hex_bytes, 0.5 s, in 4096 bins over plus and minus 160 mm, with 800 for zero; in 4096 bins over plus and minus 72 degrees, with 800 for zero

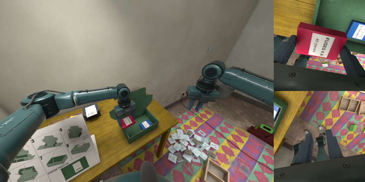R 291 345 330, 0 100 0, 98 0 -19, 26. L -59 469 348, 6 99 -10, 85 1 52, 85. Base. Camera 1419, 0 58 81, 100 0 0

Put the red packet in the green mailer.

800800800800800800C43826A14B10800800800417800800800
